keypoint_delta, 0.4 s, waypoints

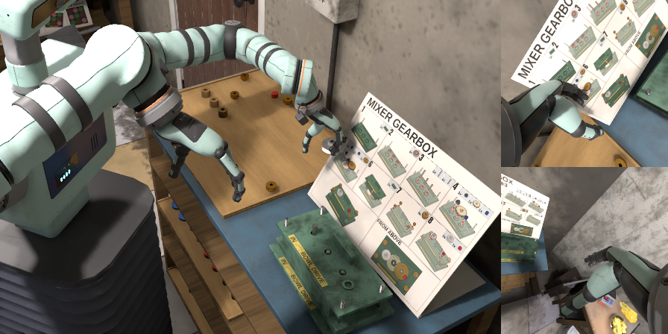R -63 536 590, 0 100 0, 93 0 -37, 81, tips 13 -10 103, 18 89 104, 3 90 105. L 156 830 1023, -20 98 -5, -96 -20 -21, 54, tips 13 -6 104, 20 -73 106, 5 -73 105. Base. Camera 1848, 0 65 76, 100 0 0

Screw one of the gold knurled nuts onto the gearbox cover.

R500500500501500500501500500 L494513657511507529507499497t500501500
